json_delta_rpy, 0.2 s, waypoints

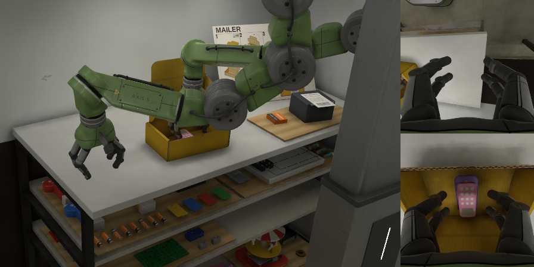R 509 122 56, 0 -1 -100, 0 100 -1, 75, tips 19 -45 146, 18 46 146, -18 46 146, -18 -46 146. L 349 498 110, 21 -17 -96, 3 99 -17, 59, tips 19 37 146, 18 -38 146, -18 -38 146, -18 38 146. Base. Camera -764 979 826, 73 -51 -45, -54 -84 8

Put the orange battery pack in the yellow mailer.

{"right": {"position": {"x": -13.8, "y": -2.9, "z": 40.0}, "rotation": {"roll": -0.1, "pitch": 0.2, "yaw": 0.0}, "thumb": {"thumb_x": 0.0, "thumb_y": -0.2, "thumb_z": 0.0}, "index": {"index_x": 0.0, "index_y": 0.5, "index_z": -0.2}, "middle": {"middle_x": 0.0, "middle_y": 0.4, "middle_z": 0.0}, "ring": {"ring_x": 0.0, "ring_y": -0.5, "ring_z": -0.2}}, "left": {"position": {"x": -0.6, "y": -0.4, "z": 0.5}, "rotation": {"roll": -0.1, "pitch": -0.1, "yaw": 0.0}, "thumb": {"thumb_x": 0.0, "thumb_y": 0.1, "thumb_z": 0.0}, "index": {"index_x": 0.0, "index_y": -0.3, "index_z": 0.0}, "middle": {"middle_x": 0.0, "middle_y": -0.3, "middle_z": 0.0}, "ring": {"ring_x": 0.0, "ring_y": 0.3, "ring_z": 0.0}}, "base": {"forward": 0.2, "left": 0.6, "turn_left": 0.0}}
